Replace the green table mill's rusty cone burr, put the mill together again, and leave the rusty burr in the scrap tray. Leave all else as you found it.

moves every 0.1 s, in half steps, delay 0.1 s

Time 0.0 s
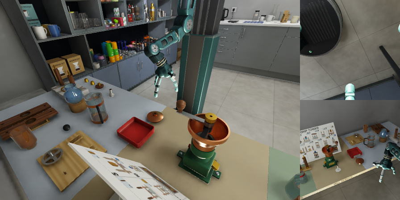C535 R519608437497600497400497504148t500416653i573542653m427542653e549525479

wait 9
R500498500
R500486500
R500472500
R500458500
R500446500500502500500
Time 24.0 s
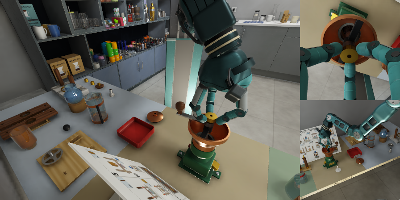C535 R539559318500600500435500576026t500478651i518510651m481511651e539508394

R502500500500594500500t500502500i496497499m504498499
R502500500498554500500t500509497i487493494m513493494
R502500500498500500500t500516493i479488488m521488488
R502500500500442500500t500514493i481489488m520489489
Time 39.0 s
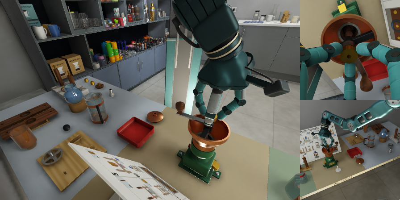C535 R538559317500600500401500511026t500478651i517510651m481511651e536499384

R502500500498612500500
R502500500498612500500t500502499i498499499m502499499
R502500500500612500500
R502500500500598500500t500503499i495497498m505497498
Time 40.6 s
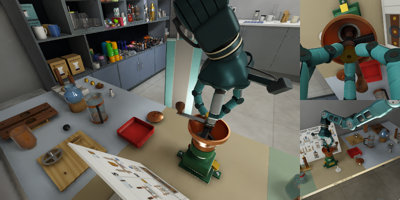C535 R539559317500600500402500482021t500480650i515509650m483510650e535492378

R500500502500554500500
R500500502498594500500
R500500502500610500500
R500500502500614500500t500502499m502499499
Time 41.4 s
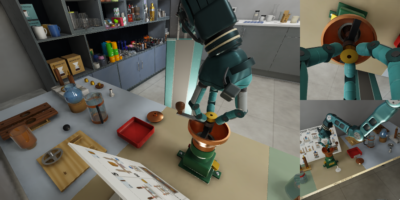C535 R538559318500600501441499581025t500478650i517510651m482511651e540510396

R502500500500558500500t500511496i484491492m517490492
R502500500500506500500t500520490i473485482m527484482
R502500498500448500500t500521489i473484481m527484481
R500500498500406500500t500518491i476486484m523486485
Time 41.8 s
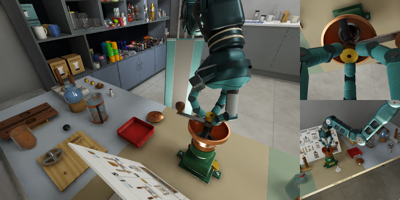C535 R539559318500600500481500598022t500480650i516509651m483510651e543513399

R500500500500388500500t500514493i481489488m519489488
R502500500500386500500t500517492i478487486m522487486
R502500500500386500500t500519490i475486483m525485483
R500500500500388500500t500521489i473484481m527484481
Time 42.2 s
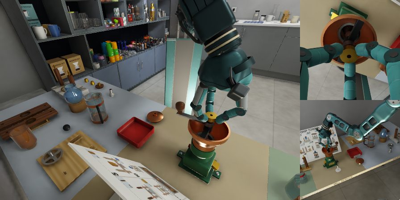C535 R538559318500600500419500558021t500480650i515509651m484510650e538507392

R500500500500388500500
R502500500502400500500t500514493i482489489m518489489
R502498502502442500500t500503499i496497498m505497498
R500498502500496500500t500499500i501500500m499500500
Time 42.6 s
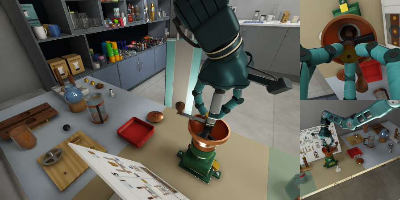C535 R539559317500600500402500482021t500480650i515509651m483510650e535492378

R500500502500554500500
R500500502500594500500
R500500502500610500500
R500502500498612500500
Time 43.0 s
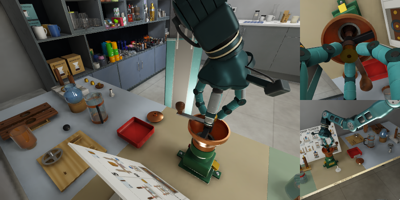C535 R539559318500600501401499511026t500478651i517510651m482511651e536498383

R500502500498614500500i498499499m502499499
R502500502500614500500i498499499
R502500500500612500500t500502499i498499499
R502500500498598500500i495497498m505497498
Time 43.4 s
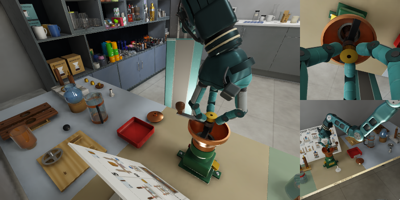C535 R538559318500600501442499581025t500478651i517510651m482511651e540510396

R502500500498556500500t500512495i483490491m517490491
R502500500500506500500t500521490i473484482m527484482
R502500498500448500500t500522489i472484480m528484481
R500498498500406500500t500520489i473485481
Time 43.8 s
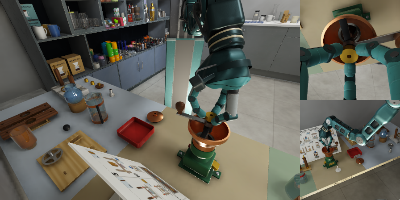C535 R539559318500600500480500598022t500480650i516509650m483510650e543513399

R500498500500388500500t500514493i480488488m520488488
R502500500500386500500t500517492i478487486m523487486
R502500500500388500500t500519490i475486483m525485483
R500500500500388500500t500521489i473484480m527484481
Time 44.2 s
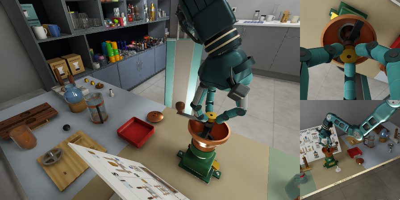C535 R538559318499600500418499558021t500480650i515509650m483510650e538507392

R500500500502388500500
R502498500502400500500t500514493i481489489m519489489
R502498502500444498500t500503499i495497498m505497498
R500498502500496498500t500499500i501500500m499500500
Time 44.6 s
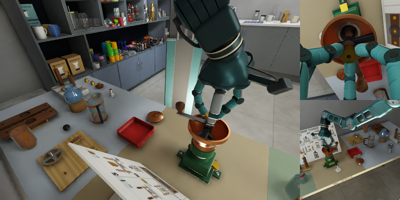C535 R539559317499600500402499482021t500480650i515509650m483510650e535492378

R500500502500554500500
R500500502500594502500
R500500502500610500500
R500500500500612500500m502499499
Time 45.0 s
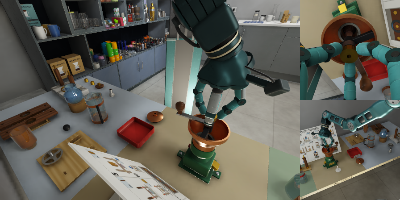C535 R539559318500600500401500511026t500478651i517510651m482511651e536499384

R500502500500612500500t500502499i498499499
R502502500498598500500i495497498m505497499
R502500500498558500500t500512495i483490491m517490491
R502500500500506500500t500521490i473485482m527484482
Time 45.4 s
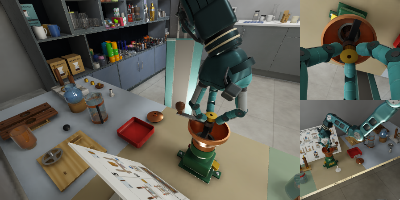C535 R538559318500600500438500579025t500478650i517510651m482511651e540510395

R502500500500448500500t500522489i472484481m528484481
R502500500500406500500
R502500500500388500500t500518490i476486484m524486484
R502500500500386500500t500520489i474485482m526485482
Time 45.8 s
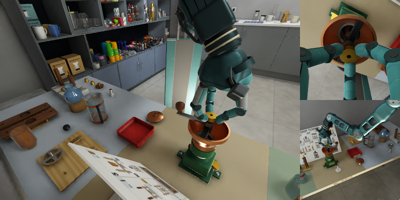C535 R538559318500600500419500558021t500480650i515509650m483510650e538507392

R502500500500386500500t500521489
R502498502502402500500m527484481
R502494502502444498500
R500490502
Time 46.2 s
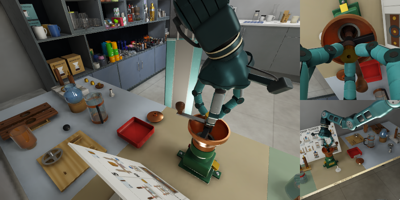C535 R539559317500600500402499482021t500480650i515509650m483510650e535493378

R500486502500498500500
R500484502
hold
hold
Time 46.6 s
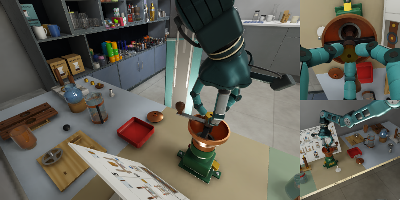C535 R539558317500600501404501473021t500480650i515509651m483510650e535490377

R500494502t500524486i469482476m531482476
R500500502t500520489i474485482m526485482
R500500502t500507497i491495495m510494495
R500500502500510500500t500499500i501500500m499500500
